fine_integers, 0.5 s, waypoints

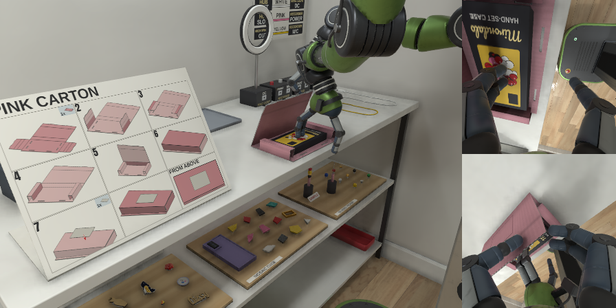R 435 -186 117, 0 -1 -100, -68 -73 0, 36, tips 0 -32 129, 12 21 130, -12 22 130. L 346 -83 31, 15 -1 -99, -99 5 -15, 100, tips 0 59 145, 12 -58 147, -12 -58 147. Base. Camera -123 840 429, 60 -69 -40, -76 -65 0
43450,-18593,11696,29168,-11529,21,3625,0,-3180,12936,1152,2143,13040,-1151,2167,13024,34562,-8327,3053,-20914,22048,-1659,10010,0,5893,14543,1151,-5820,14661,-1152,-5834,14652,0,0,0

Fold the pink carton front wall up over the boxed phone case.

43503,-18581,11727,29201,-11547,66,2679,0,-3114,12908,1152,1210,13041,-1151,1234,13025,34452,-8127,2264,-21064,22270,-1107,8527,0,5882,14542,1152,-5624,14707,-1151,-5251,14764,-15,14,-2
